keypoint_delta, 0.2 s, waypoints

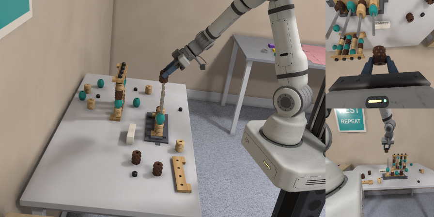R 81 579 1464, -67 75 -1, 2 0 -100, 37. Base. Camera 916, 6 46 89, 99 -12 0

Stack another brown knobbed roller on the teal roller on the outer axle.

R510523512501498466498499541
